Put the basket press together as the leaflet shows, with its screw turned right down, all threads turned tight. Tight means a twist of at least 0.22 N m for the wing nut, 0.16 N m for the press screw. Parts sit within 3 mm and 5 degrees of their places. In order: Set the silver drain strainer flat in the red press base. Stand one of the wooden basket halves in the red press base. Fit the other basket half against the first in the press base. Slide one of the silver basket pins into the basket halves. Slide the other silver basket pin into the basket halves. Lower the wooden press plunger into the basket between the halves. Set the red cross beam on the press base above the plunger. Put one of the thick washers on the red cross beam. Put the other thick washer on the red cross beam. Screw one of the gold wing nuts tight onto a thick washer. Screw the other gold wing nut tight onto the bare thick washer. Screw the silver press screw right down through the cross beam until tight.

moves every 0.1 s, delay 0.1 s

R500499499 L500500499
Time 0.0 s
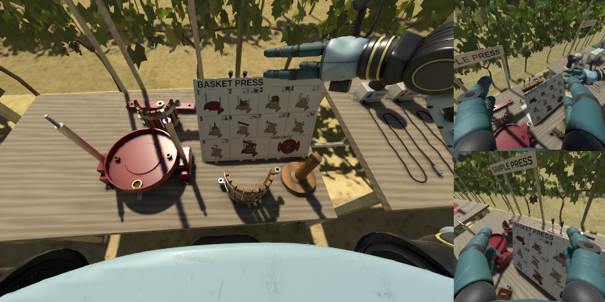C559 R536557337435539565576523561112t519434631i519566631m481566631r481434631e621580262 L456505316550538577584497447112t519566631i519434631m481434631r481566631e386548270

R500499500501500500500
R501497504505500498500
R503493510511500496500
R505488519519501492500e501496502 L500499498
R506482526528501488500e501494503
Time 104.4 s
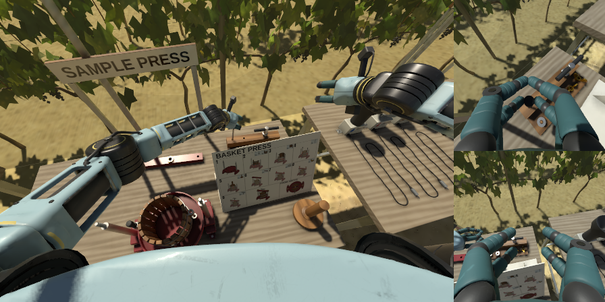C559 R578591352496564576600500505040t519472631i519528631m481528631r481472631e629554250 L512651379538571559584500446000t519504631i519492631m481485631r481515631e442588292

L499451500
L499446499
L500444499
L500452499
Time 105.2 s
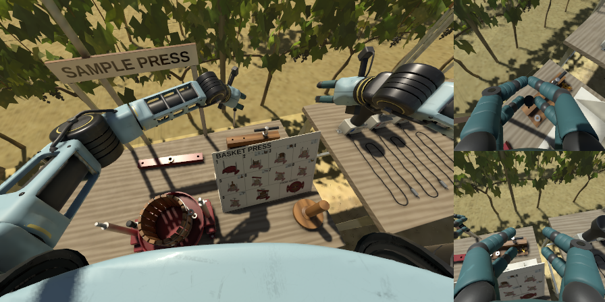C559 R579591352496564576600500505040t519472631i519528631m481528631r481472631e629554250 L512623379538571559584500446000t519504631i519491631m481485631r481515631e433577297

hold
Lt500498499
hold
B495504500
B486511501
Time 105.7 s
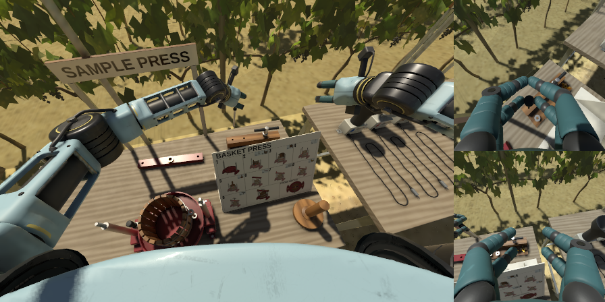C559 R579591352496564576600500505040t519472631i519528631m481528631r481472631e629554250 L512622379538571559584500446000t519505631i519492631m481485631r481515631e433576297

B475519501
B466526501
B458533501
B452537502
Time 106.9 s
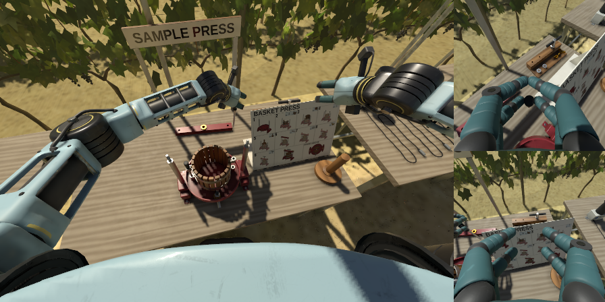C559 R579590353497564577600500505040t519472631i519528631m481528631r481472631e631554253 L513622380538571560584500446000t519505631i519492631m481485631r481515631e436577300

hold
hold
B500500500
hold
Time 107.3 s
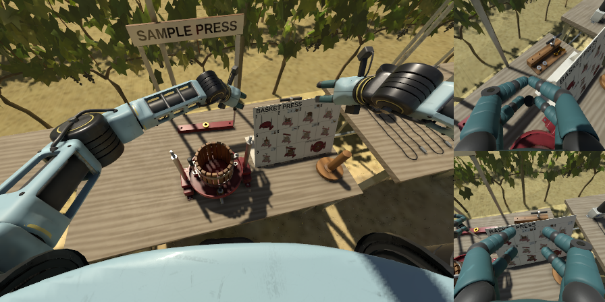C559 R579591352496564576600500505040t519472631i519528631m481528631r481472631e629554251 L513623380538571559584500446000t519504630i519491630m481485631r481515631e434576297

hold
hold
hold
hold
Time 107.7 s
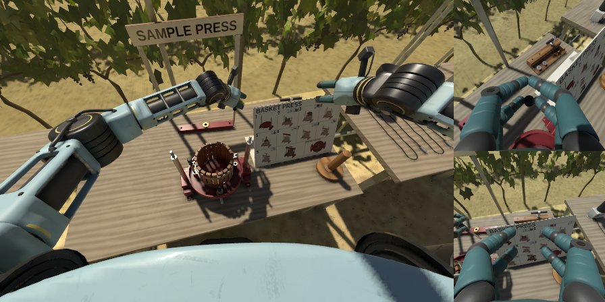C559 R579590352496564577600500505040t519472631i519528631m481528631r481472631e629554251 L512622379538571559584500446000t519504630i519491630m481485631r481515631e433576297

hold
hold
hold
hold
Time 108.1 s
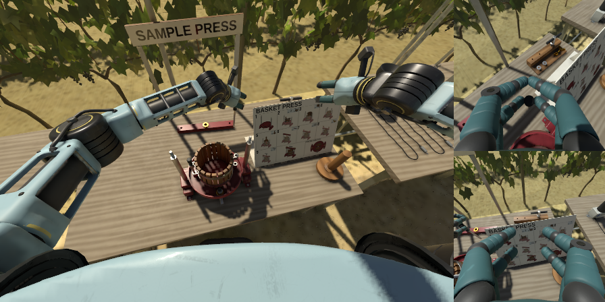C559 R578591352496564576600500505040t519472631i519528631m481528631r481472631e628554250 L512622379538571559584500446000t519504630i519491630m481485631r481515631e433576296

L499495487500506500500
L500490474500513499500
L500483457501522499500i500504499
L500477444501529499500
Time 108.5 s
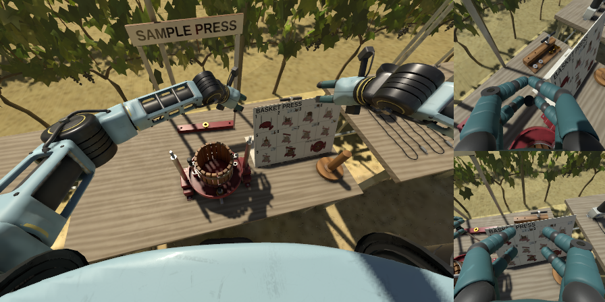C559 R578591352496564576600500505040t519472631i519528631m481528631r481472631e629554250 L513621374544571556579500439000t519504630i519491630m481485631r481515631e430576296

L500474434500534499500
L501473430500536498500
L502474430500537498500
L503478434500536498500
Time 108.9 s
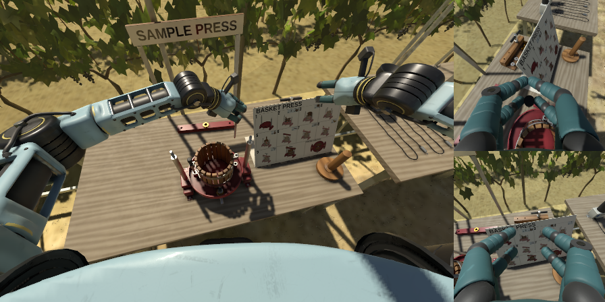C559 R579591352496564577600500505040t519472631i519528631m481528631r481472631e629554250 L514612352562569536550500413000t519504630i519491630m481485631r481515631e416574292

L502493449499528499500
L501508467499518499500
L500512483
L500508493
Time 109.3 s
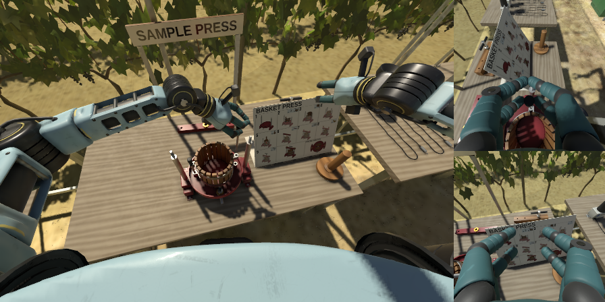C559 R579591352496564576600500505040t519472631i519528631m481528631r481472631e629554250 L515610336571569516522500402000t519504630i519491630m481485631r481515631e409573289

hold
L499500498500501500500
hold
hold
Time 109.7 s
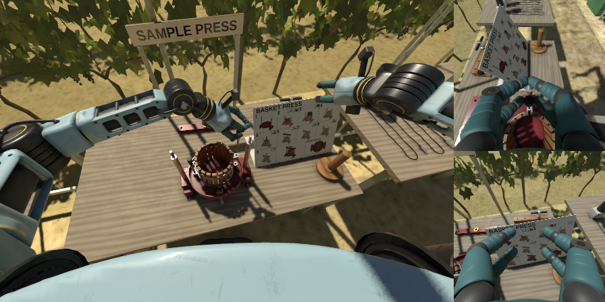C559 R579591352496564576600500505040t519472631i519528631m481528631r481472631e629554250 L515612335571568514520499402000t519504630i519491630m481485631r481515631e409574288

L498501497
L497503496
L497504496
L498506498
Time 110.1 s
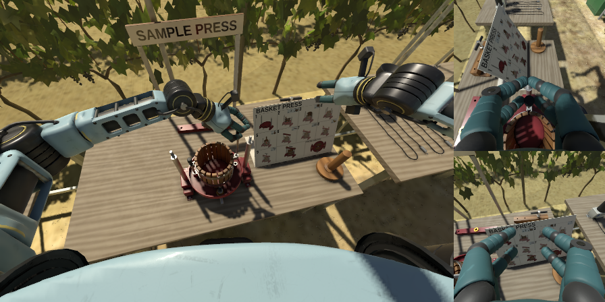C559 R579591352496564576600500505040t519472631i519528631m481528631r481472631e629554250 L515612334571568514520500402000t519504630i519491630m481485631r481515631e409575288

L499512499
L499519499
L499525499
L499528498
